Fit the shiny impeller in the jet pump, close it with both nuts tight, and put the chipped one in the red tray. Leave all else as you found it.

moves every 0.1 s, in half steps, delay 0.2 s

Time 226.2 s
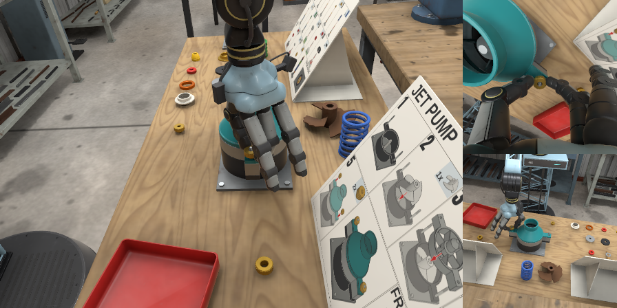C539 R506605386500600501551501414021t500476675i530600674m500521678r470600674e406478381

R500500500500418500500t500499500m500500499
R499500499500406500500t500498500
R500500500500406500500e495514459
R500500500500408500500
R500500500501408499500
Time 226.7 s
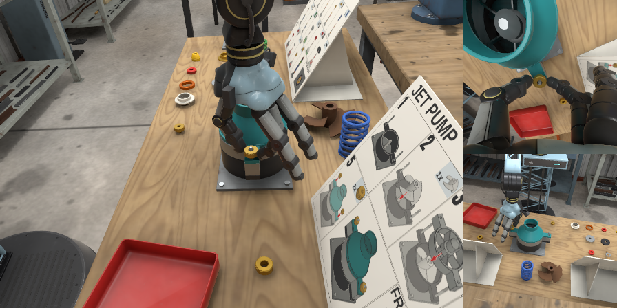C539 R506605386500600500589500455025t500474676i530606671m500523677r470605671e406479376

R500500503503408500500t500501500m500500501
R500500500500408500500e497520462
R501500499500420500500i500518486r500519485
R500500500500452500500m500499500r500519486
R500498500500494500500t500506498i500511492m500491497r500512491
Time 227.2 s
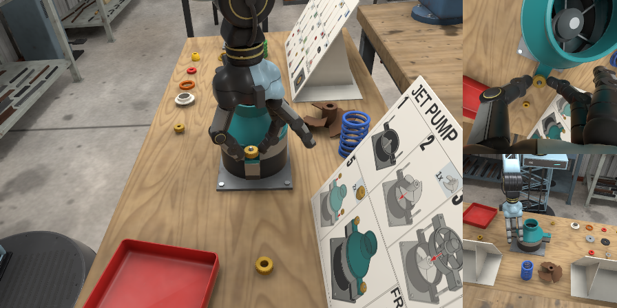C539 R506605386500600500593500538026t500474676i530606671m500523678r470606671e404483366

R500500500500542500500t500512496i500496504m500483493r500495504
R500500500500578500500t500514495i500492506m500480492r500492506
R500500500500592500500t500514496i500492506r500492506e505484532
R500498500500594500500i500492506r500492505
R498498496499594501500i500497502r500492505
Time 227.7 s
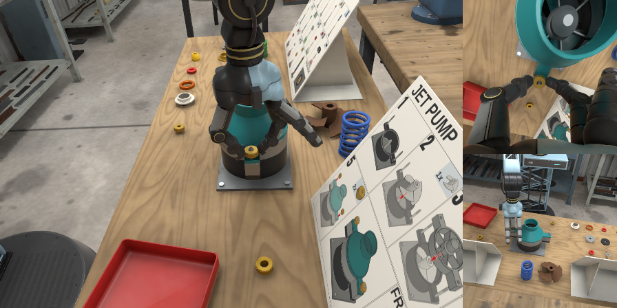C539 R506605386500600500599500514021t500476675i530615665m500520677r470615664e405483367

R500500500499592501500r500492505
R500500497500594500500t500511496i500500499m500483494r500492505e502490532
R497500494500596500500t500509497m500485495r500492505
R496500496499588501500t500506498i500502499m500490497r500495502
R497500497499554501500t500502499i500503498m500497499r500502499
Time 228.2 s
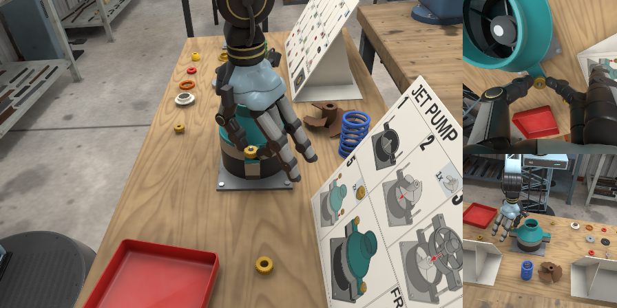C539 R506605386500600501574500433020t500477675i530605672m500520677r470604672e406479377

R494500497500512500500t500499500m500499500r500506497
R499500499500462500500m500500499e497504480
R500500500500422500500t500499500
R500500500500406500500t500499500m500500499
R497500500500406500500
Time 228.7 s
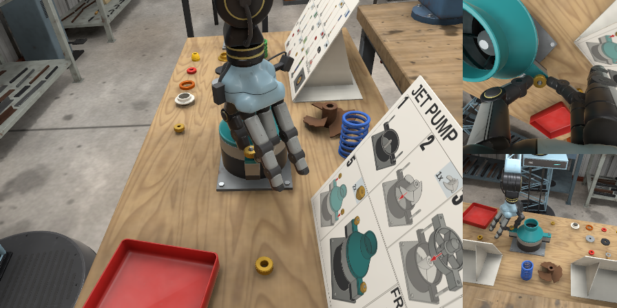C539 R506605386500600500565500424024t500475675i530603674m500523677r470607670e406478380

R499500501500408500500m500501500e496514458
R500502500500408500500
R500500500501408499500
R500500500500408500500
R500500500500414500500t500499500i500520486m500501501r500518486
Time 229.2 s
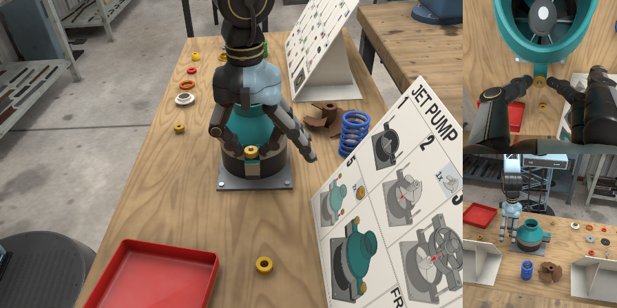C539 R506605386500600499600500501026t500474676i530603674m500523677r470607670e405482370

R501500499501444501500i500522483m500498501
R501498499500484500500t500504499i500518486m500495499r500513490
R500500503500534500500t500511497i500505496m500486495r500498502e500496508
R499502501500574500500t500516495i500497502m500480492r500492506
R500500500500590500500i500494505m500482493
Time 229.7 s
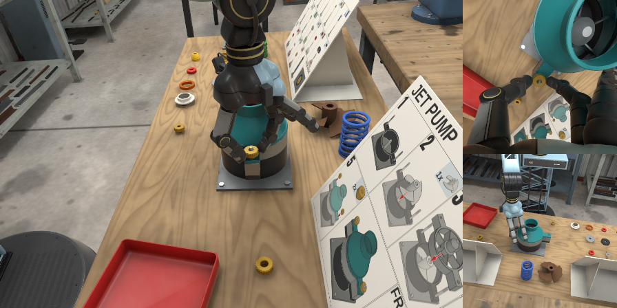C539 R506605385500600500589500547024t500474675i530619662m500521677r470623658e404484364

R500498500500592500500i500493505r500492506
R500498500500592500500i500495503m500482493r500492505e504486534
R500500500500594500500i500496502r500492505
R499500499499594501500i500494504r500492505
R498500496499594501500i500492505r500492505
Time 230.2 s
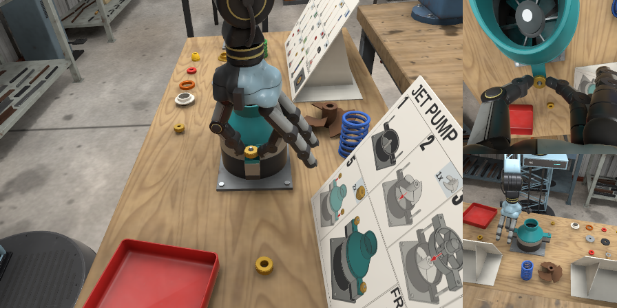C539 R506605386500600500594500466021t500477675i530610669m500520677r470610668e405481372

R497500497500592500500t500510497i500494504m500485495r500494503e502490532
R497500497500562500500t500504499i500500499m500494498r500500499
R494500495499524501500t500499500i500505496m500499500r500505497
Rt500499500m500500499
Rt500499500
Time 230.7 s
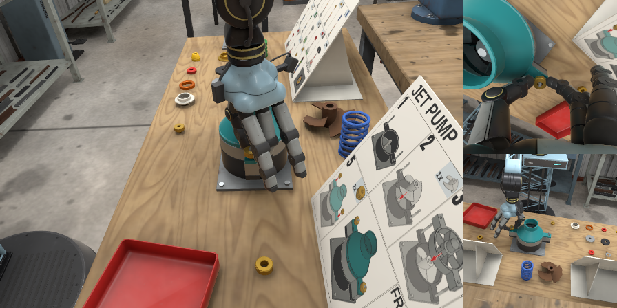C539 R506605386500600501549500413022t500477675i530603673m500522677r470602672e406478381

Rt500499500m500501500
Rt500497500i500501500m500502500
Rt500495499m500504500
hold
Rt500496500m500502500
Ri500503498r500504497
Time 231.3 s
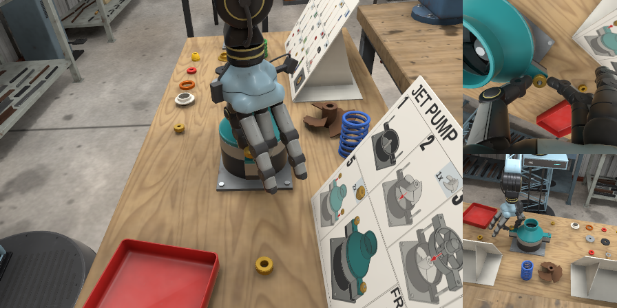C539 R506605386500600500549500413029t500472675i530609669m500525677r470608669e406478381

Ri500508494m500501501r500509494
Ri500509493r500510493
Rt500499501i500507495m500501501
Rr500503498
R500496500t500498501i500503498m500502500r500503498
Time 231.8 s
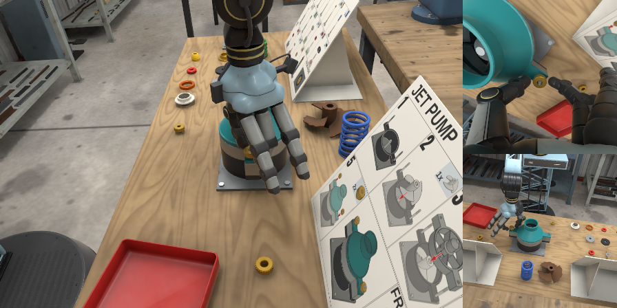C539 R506605386500600500549500413034t500470675i530616664m500527678r470616664e406478381

R497472500t500496501i500504497m500504500r500504497
R491446497500496500500i500504496r500505496
R463450490500484500500t500498500i500504496r500505496
R434476482500470500500
R419494484500462500500i500503497e444452469
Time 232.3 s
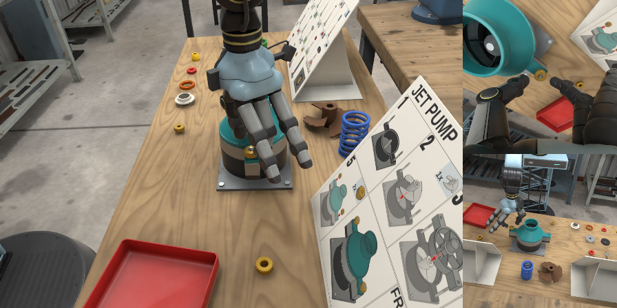C539 R504598385500600500552500414041t500467676i530622660m500531678r470622659e404475382

R415498494500462500500i500503497
R415500505501462501500i500503497
R417502518501462501500i500503497
R420504526501462501500i500507494
R425508536500462503500
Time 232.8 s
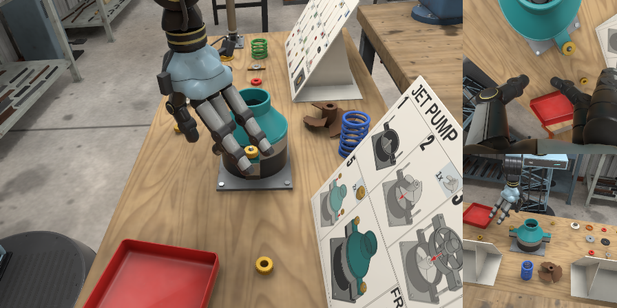C539 R483597384501600500578499437041t500467676i530618663m500531678r470624657e389462376

R429510546500464503500
R434512553501464501500
R441514557501462501500e479484505
R447516562501462501500e487490507
R454518569500462500500e496492513
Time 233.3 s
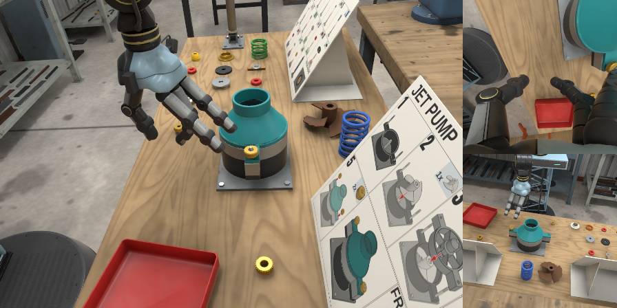C539 R463599395500600500595500468041t500467676i530625657m500531678r470624657e379454378

R460518572500462500500e502496516
R468520575501464501500e512504517
R475524579500464503500e519510518
R484524581500462500500
R493526581500462500500
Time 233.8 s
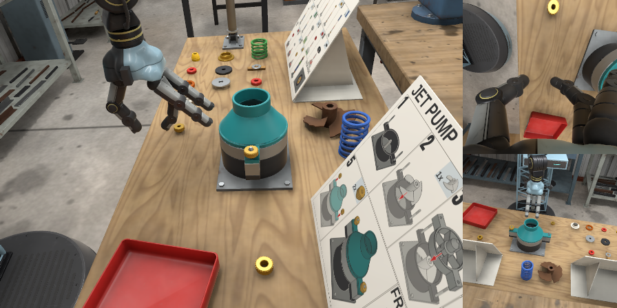C539 R453605414500600500600500503041t500467676i530625657m500531678r470624657e378452382

R505526579501462501500
R514528579501462501500
R522528576500462500500
R529528571501464499500
R534532560501468499500
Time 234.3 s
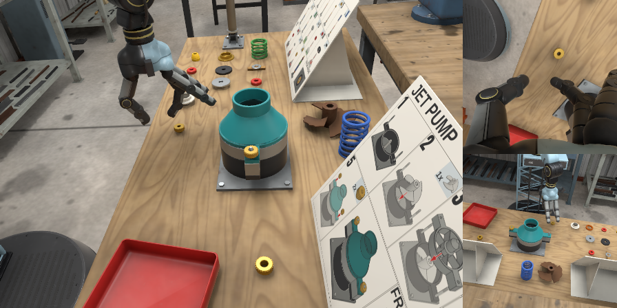C539 R453612435499600500593501538041t500467676i530625657m500531678r470624657e388458388

R532536544501474499500
R519526526501484499500e531530505
R507510510e513514498
Re503502497
R500500500
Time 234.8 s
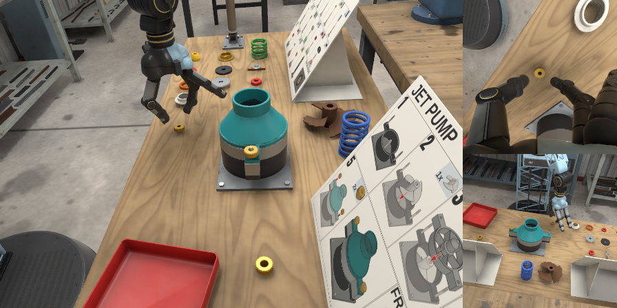C539 R460620448499600500581501558041t500467676i530625657m500531678r470624657e400468392

R500500500500500500500
R500500500
R500502500t500501500m500499500
R499526501
R497550503
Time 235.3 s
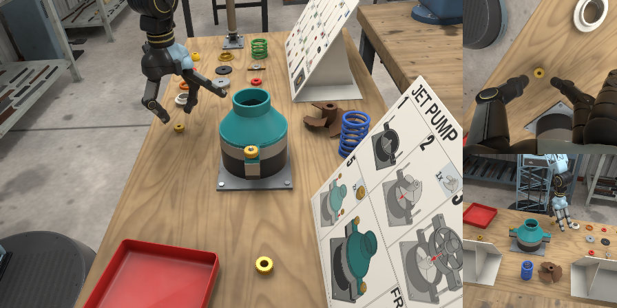C539 R460619448500600500581500558041t500467676i530625657m500531678r470624657e400468392

R497554503
R499538501
R499520499
R500510500
hold
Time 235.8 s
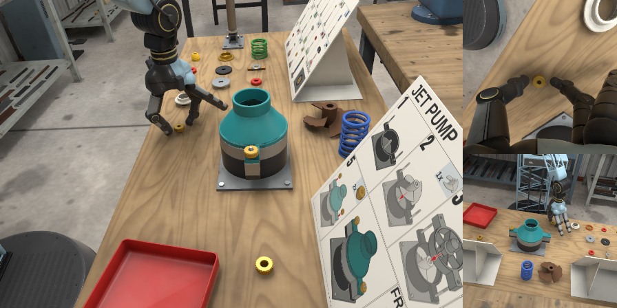C539 R460630448499600500581500558040t500467676i530625657m500531678r470624657e405473395

hold
R500502500t500504500m500498501
R499500499t500503500m500497500
Rt500507498i500497502m500491498r500498502
R499500499t500511497i500493506m500484495r500493506
Rt500511497i500492507m500484495r500491507
Rt500509498i500492506m500488497r500491507
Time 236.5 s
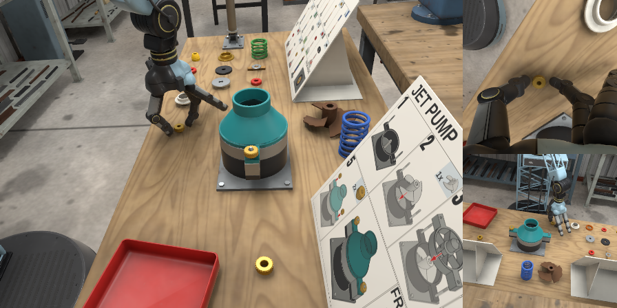C539 R459630448500600500581500558034t500470676i530624658m500527678r470624658e405473395

Rt500508498i500492506r500492506
Rt500508498i500492506m500489497r500492505
R501496499t500509498i500492505r500492505
R500492500i500492505m500488496r500492505
R500488500i500495503m500487496r500492505
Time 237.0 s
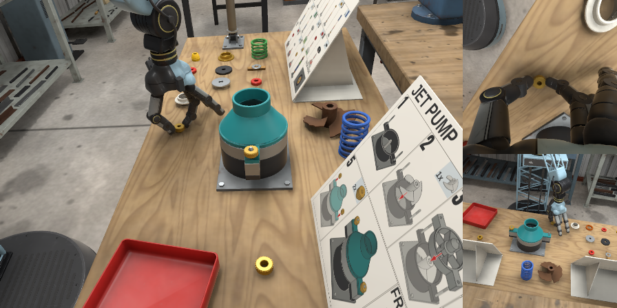C539 R459630448500600500581500558021t500476674i530613667m500521676r470612667e405473395

R500482500i500494503r500492505
R500476500
R499472501i500495503
R500476500i500495502r500499500
R501482499e493494490
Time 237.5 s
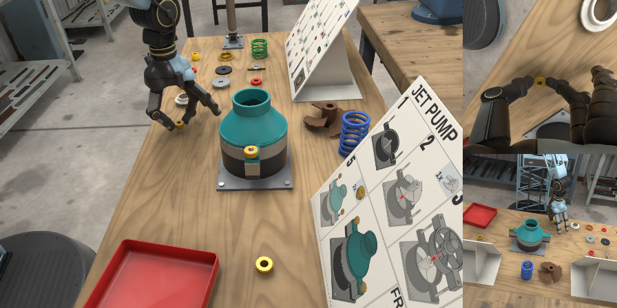C539 R460626448500600500581500558021t500476675i530602673m500521677r470600675e403471394

hold
R500498500i500497501r500498501
hold
hold
R525478494500494500500
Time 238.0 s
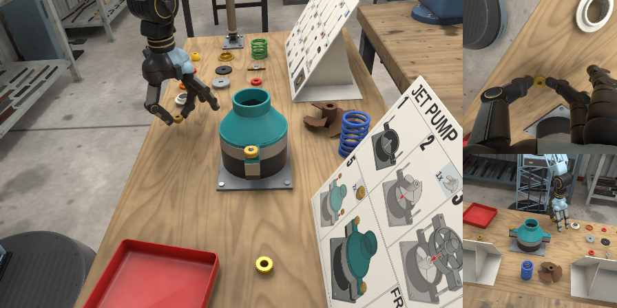C539 R460622448500600500581500558021t500476675i530596675m500521677r470599675e402469393

R552456489500490500500
R572442485500486500500
R579438483500484500500
R584434483500484500500e509516476
R584434483500484500500e512520478
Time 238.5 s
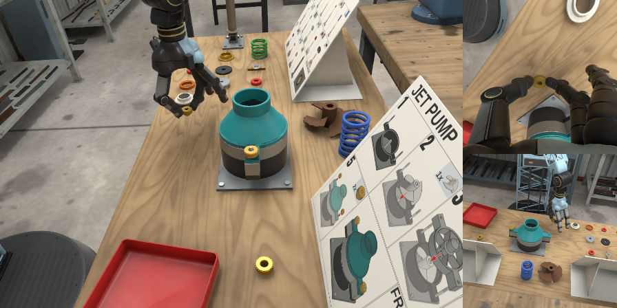C539 R469615446500600500577500563021t500476675i530595676m500521677r470597676e402470390

R583438482500484500500e515522487
R584440483500484500500e518524492
R587440483499484499500e523530499
R587448483499484499500
R575472485499486499500
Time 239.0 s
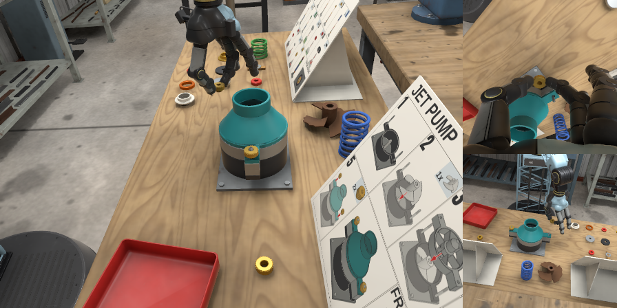C539 R491597442499600500567500574021t500476675i530595676m500521677r470597676e405476385

R558496488501490499500
R534506493
R514502497499498499500
hold
hold
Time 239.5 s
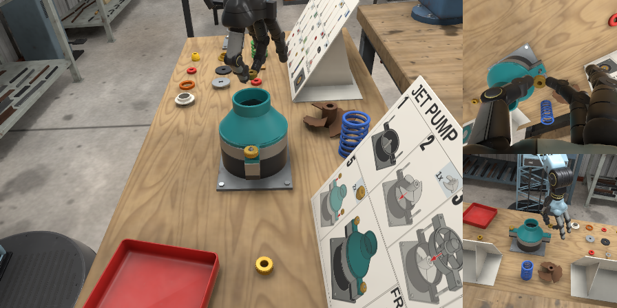C539 R509591438499600501559500581021t500476675i530595676m500521677r470597676e412485386

R500500500
hold
R500502500
R499514499
R497528500
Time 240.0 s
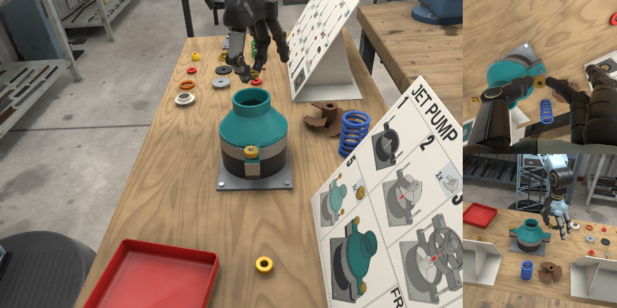C539 R509591438500600500558501581021t500476675i530595676m500521677r470597676e412485387

R497532500
R499528499
R500520500
R499516501
R499514501
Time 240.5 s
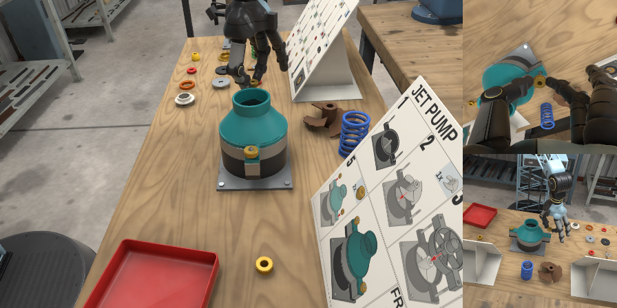C539 R509597438500600500558501581021t500476675i530595676m500521677r470597676e414487387

R499512499
R500512500
R500514500
R500518500e505510494
R501518499e505512491
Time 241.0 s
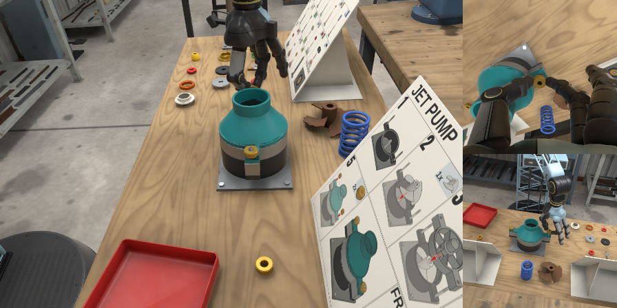C539 R508601438500600500558501581021t500476675i530595676m500521677r470597676e415488387

R501512499
hold
hold
hold
R500502500500502500500
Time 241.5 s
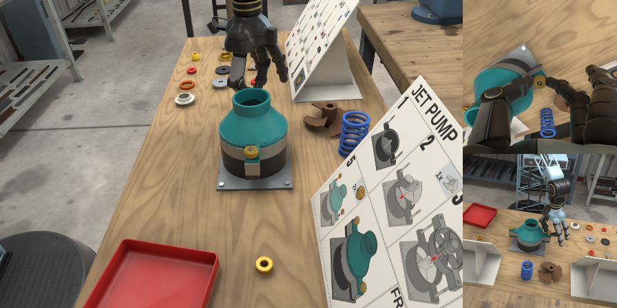C539 R508604438500600500558500581021t500476675i530595676m500520676r470597676e416490386

R501502499500510500500
R500502500500542500500
R500502500500574500500
R500502500500590500500
R500502500500594500500e495484531
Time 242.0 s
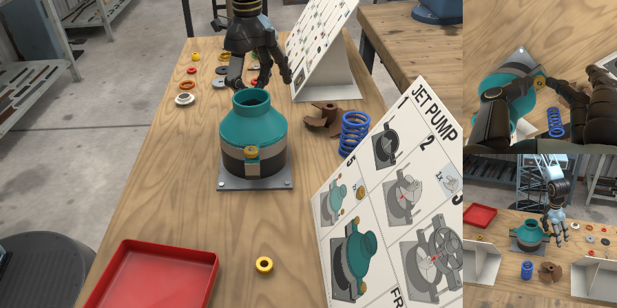C539 R508604438500600500574500568021t500476675i530595676m500521677r470597676e415489387

R500502500500594500500
R500502500499592501500
R497502500499592501500e497486533
R499502501500594500500m500486495r500499500
R497502500500590500500t500506498m500489496
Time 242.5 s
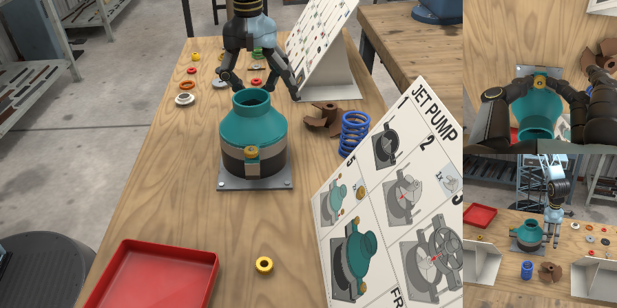C539 R509604439500600500599500489021t500476675i530595676m500521677r470597676e414485396

R499502499499560501500t500502500m500495499
Rt500499500m500499500r500501500
R499502499500472500500m500499500
R499502499500430500500t500499500m500501500e505512469
R499502499500410500500t500499500
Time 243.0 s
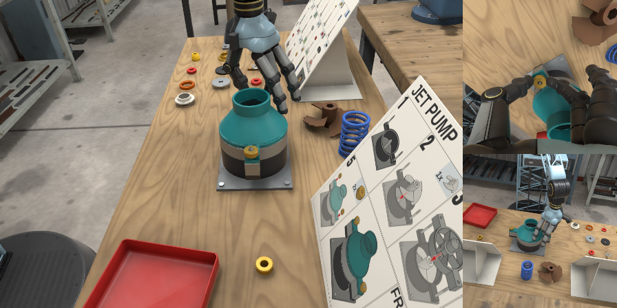C539 R509604438500600500582500442023t500476675i530595676m500522677r470596676e413482403

R500502500500408500500
R500500500501408501500
R500498500501408501500
R500500500501408499500e507520460
R500500500501408499500
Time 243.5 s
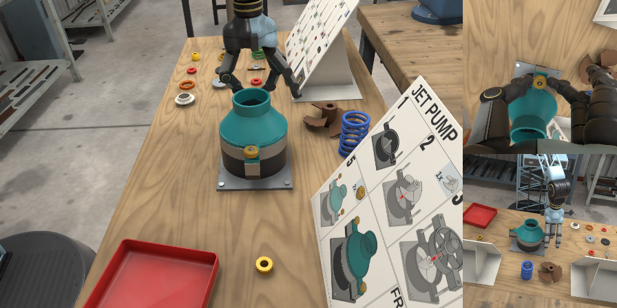C539 R509604438500600500598501521026t500474675i530595676m500523677r470597676e414485395

R501500499500410500500t500499500i500516491m500502501r500513492
R501500501500434500500i500530481m500498501r500528481
R501500501500470500500t500503499i500526483m500497499r500525483
R500500500500520500500t500508498i500509494m500490497r500510493
R500500500500564500500t500511497i500494505m500486495r500494505
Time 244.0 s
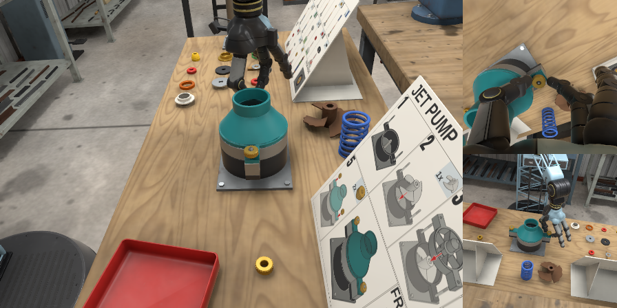C539 R509604438500600500559500581027t500473676i530615665m500523678r470614665e416490386

R499498501500588500500i500492506m500488496r500492506e497484527
R499498501500592500500t500510497i500492506m500488496r500492506
R499500501500592500500t500510497i500492505m500487496r500493505
R499498501500592500500i500492505
R499498501500592500500i500492505r500501500e495486531
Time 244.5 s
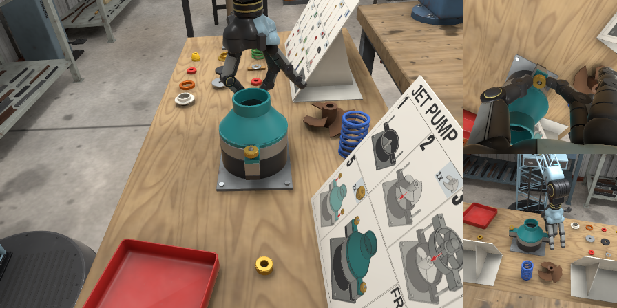C539 R509605438500600500596500529021t500476675i530612667m500520677r470609669e415487391

R499500501500592500500i500492505
R500500500500592500500i500492504m500486495
R500498503500572500500t500505499i500498501m500493498r500501500
R500500503500538500500t500499500i500504497m500499500r500499501
R499500501500492500500m500501500
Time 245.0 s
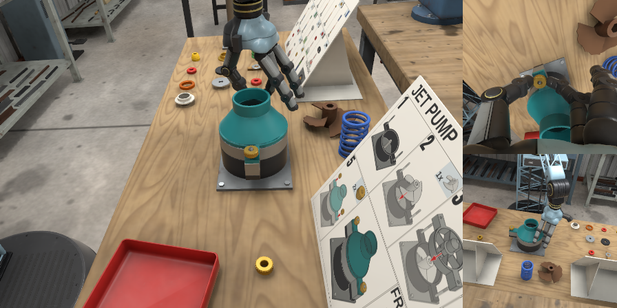C539 R509605438500600500585500447021t500476675i530600674m500521677r470608670e413483400

R499500501500444500500t500499500e506510476
R500500500500414500500t500499500i500502499
R500500500500406500500m500500499
R500500500500408500500t500499500
R500500500500408500500e507520463
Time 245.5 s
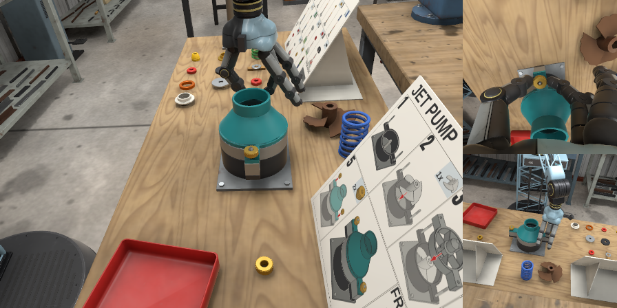C539 R509604438500600500598500480025t500475675i530606670m500523678r470607671e413483399

R500500497500408500500
R500500497501408501500
R501500501501408501500
R500500500500422500500t500499500i500519486m500500501r500518486
R500500500500456500500t500501500m500501501
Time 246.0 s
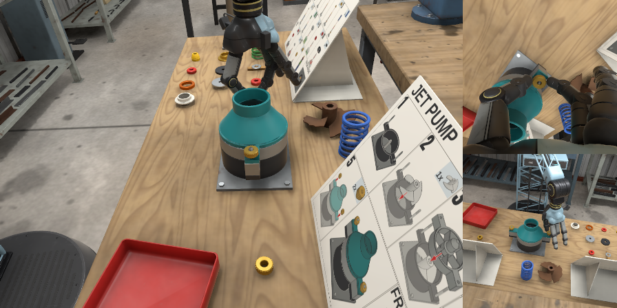C539 R509604438500600500579500561026t500474676i530606670m500523677r470607671e415488390

R500500500500500500500t500504499i500513491m500496499r500514489e501502496
R500500500500548500500t500508498i500496503m500490497r500501499e500494511
R500500500500580500500t500510497m500486495r500493506
R500500503500592500500i500492506r500491507
R499500501500592500500t500510497i500492506m500487496r500492506e495482531
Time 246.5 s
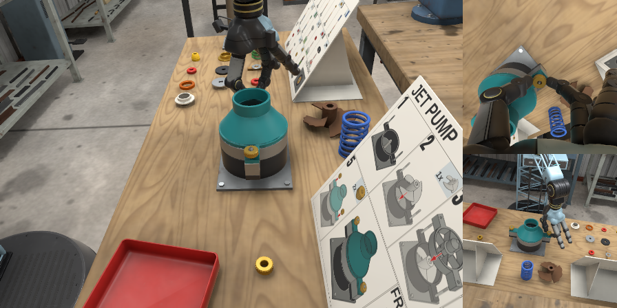C539 R509605438500600500576500565023t500475675i530620661m500521677r470621660e415490387

R499498501499592501500i500492505r500492506
R499498501499592501500i500492505r500492505
R501500501499592499500i500492505r500492505e494484533
R500500500499592499500i500492505r500496502
R499498501500584500500t500507498i500495503m500491497r500499501
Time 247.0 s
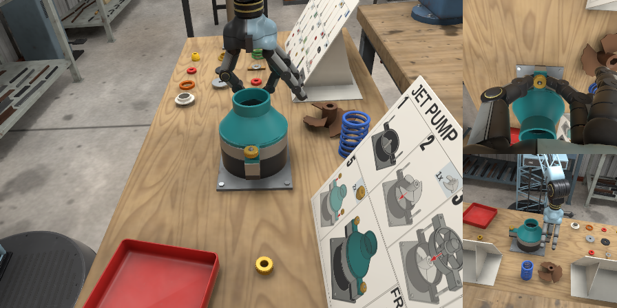C539 R509605438499600500599501484021t500476675i530608670m500521677r470608670e414485396

R500498503500552500500t500502499i500502499m500497499r500502499
R500500503500520500500t500499500i500505497m500501500r500502499
R500500500
Rt500499500i500503498
Rt500499500m500500499
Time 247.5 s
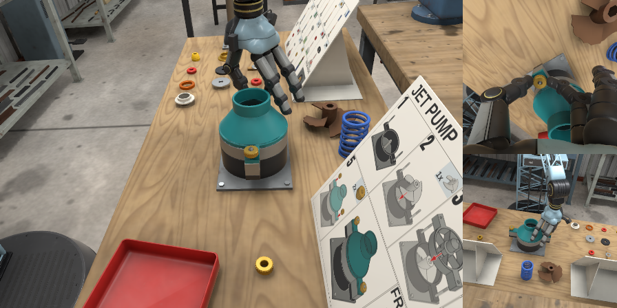C539 R509605438500600500579500438024t500475675i530606671m500523677r470607671e413482403

hold
R500500500500490500500t500499500
R500500500500458500500
R500500500500426500500m500499500e506512467
R500500500500410500500
R500500500501406501500
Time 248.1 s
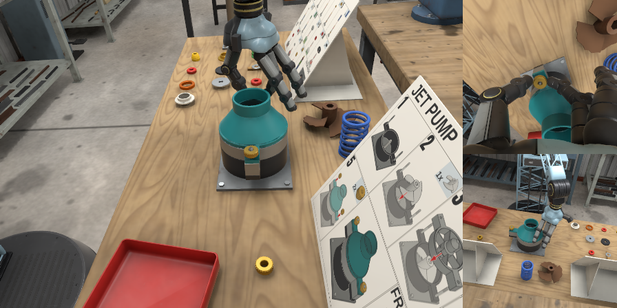C539 R509604438500600500590500457026t500474675i530608670m500523677r470608670e413483402

R499498501501408501500
R499500499501408499500
R499500499501408499500e506520462
R501500499500408500500
R501500499500412500500i500517487m500502501r500517487
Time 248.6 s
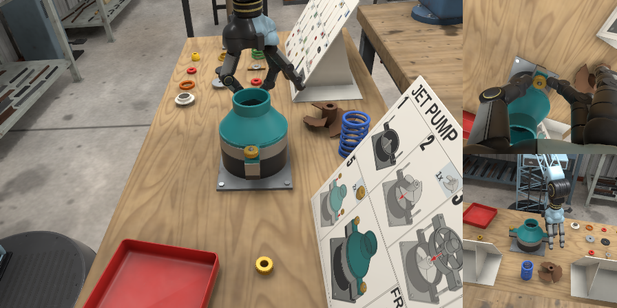C539 R509605438500600500591500541026t500474675i530608670m500523677r470608670e415486392

R499500501500442500500
Rt500504499i500512491m500495499r500512490
R500500500500530500500t500510497i500497502m500486495r500500499
R500502500500570500500t500514495i500492506m500479492r500493506e498490520
R500500500500590500500t500513496r500493506
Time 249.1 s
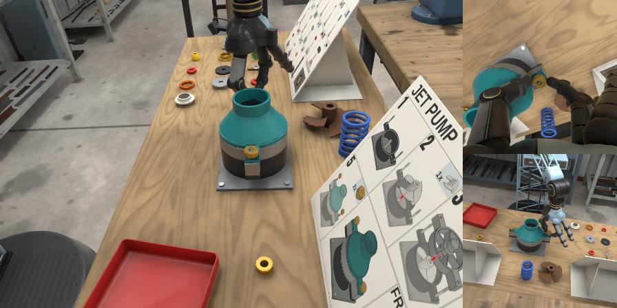C539 R509605438500600500561500579025t500474675i530623659m500522677r470621660e416490386

R500500500500594500500t500513496i500492506m500482494r500494504
R500498500500592500500i500492505r500495504
R500498500500592500500i500492505r500496503e495484531
R500500500500592500500i500492505r500494504
R500500500499592501500i500492505m500482493r500497502
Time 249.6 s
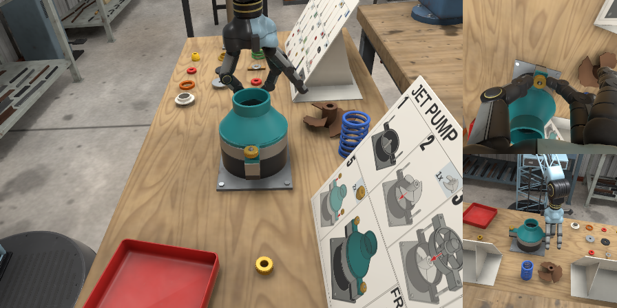C539 R509605438500600500600500509021t500476675i530610668m500520677r470610668e414486394

R500498500499590501500t500511497m500484494r500499500
R500500500500566500500t500505499i500499500m500492498r500502499e495490520
R499500501500530500500t500500499i500505497m500499500r500503499
R499500499500480500500t500499500m500501500
R500500500500436500500
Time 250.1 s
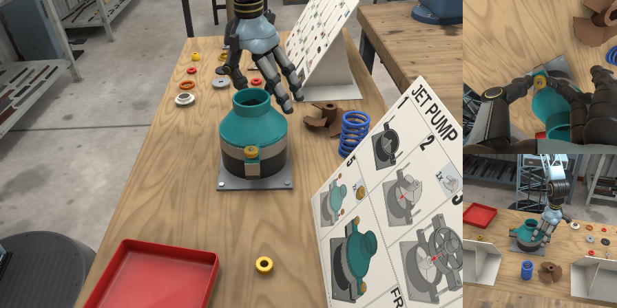C539 R509605438500600500580500440022t500476675i530602672m500521677r470608670e413482402

R500500500500412500500t500499500
R500500500500406500500e506516462
R500500500500408500500
R499500499500408500500
R499500501501408501500
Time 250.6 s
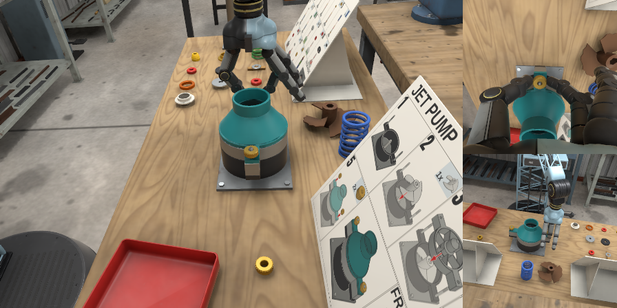C539 R509605438500600500600500501025t500474675i530607670m500523677r470607671e414485396

R500500500501408501500e507522463
R501500499501408499500
R500500500501428499500t500499501i500518487m500501501r500518486
R499500501500464500500t500504499i500515489m500493498r500516487
R500500500500510500500t500510497i500505496m500485495r500510492
